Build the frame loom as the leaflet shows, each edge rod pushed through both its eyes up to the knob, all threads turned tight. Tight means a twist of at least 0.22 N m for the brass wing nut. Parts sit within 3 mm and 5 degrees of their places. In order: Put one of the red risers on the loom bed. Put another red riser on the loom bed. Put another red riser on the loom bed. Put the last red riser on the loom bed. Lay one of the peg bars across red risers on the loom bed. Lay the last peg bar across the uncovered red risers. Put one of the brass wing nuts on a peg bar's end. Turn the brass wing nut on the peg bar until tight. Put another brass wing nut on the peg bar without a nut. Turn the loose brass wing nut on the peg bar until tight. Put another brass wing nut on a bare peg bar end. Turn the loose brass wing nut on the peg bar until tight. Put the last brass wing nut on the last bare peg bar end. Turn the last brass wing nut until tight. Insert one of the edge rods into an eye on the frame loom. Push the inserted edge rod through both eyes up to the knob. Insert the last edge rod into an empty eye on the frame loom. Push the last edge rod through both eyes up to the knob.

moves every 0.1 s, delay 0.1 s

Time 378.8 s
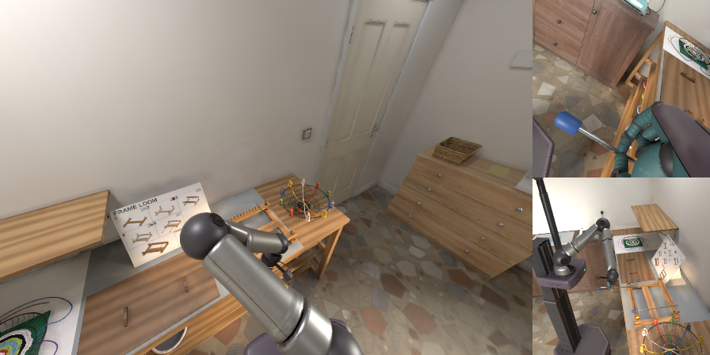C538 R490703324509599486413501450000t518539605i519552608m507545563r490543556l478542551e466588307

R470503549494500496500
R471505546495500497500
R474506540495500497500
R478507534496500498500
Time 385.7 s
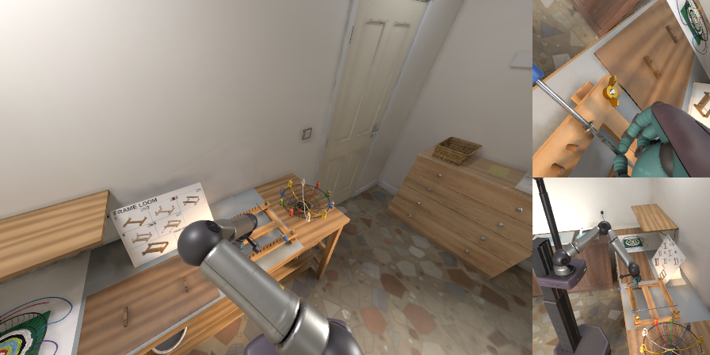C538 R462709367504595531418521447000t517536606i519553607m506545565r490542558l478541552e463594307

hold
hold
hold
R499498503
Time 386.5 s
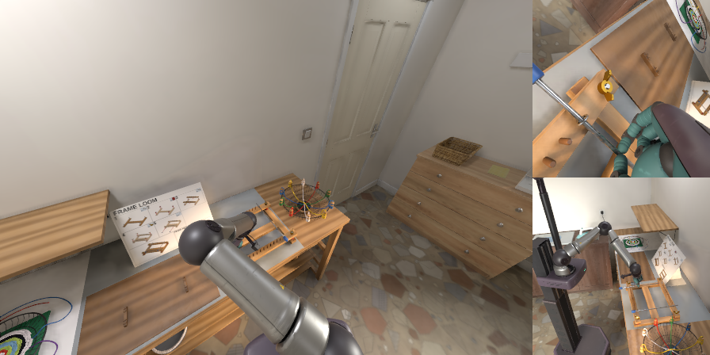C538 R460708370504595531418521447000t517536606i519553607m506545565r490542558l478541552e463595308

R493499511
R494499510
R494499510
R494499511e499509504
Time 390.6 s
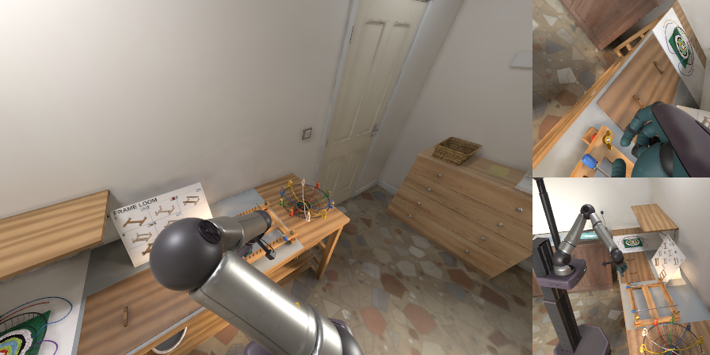C538 R475678344504595532418521447007t517531606i518563608m506544574r490540566l479539560e471564284

hold
hold
hold
hold
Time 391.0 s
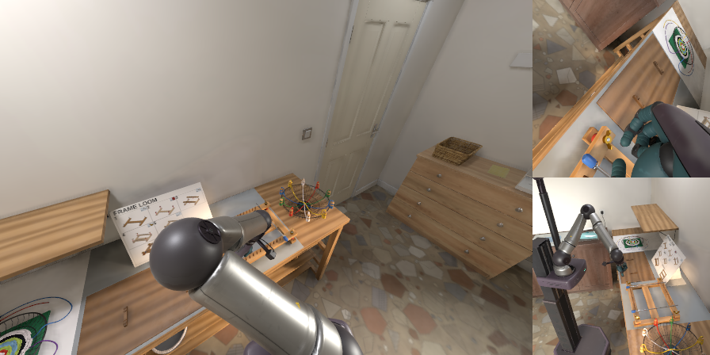C538 R475678344504595532418521447007t517531606i518563608m506544574r490540566l479539560e471564284

hold
hold
hold
hold
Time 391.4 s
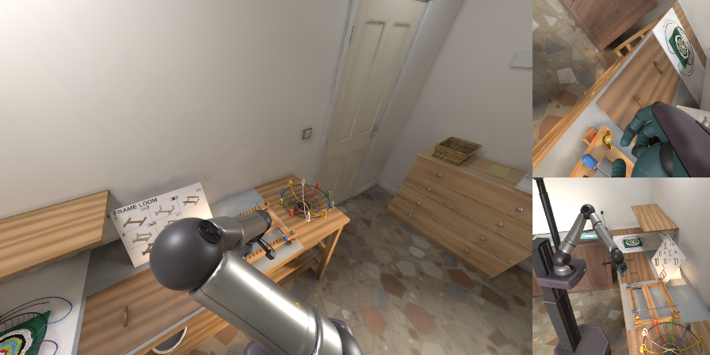C538 R475678344504595532418521447007t517531606i518563608m506544574r490540566l479539560e471564284

done
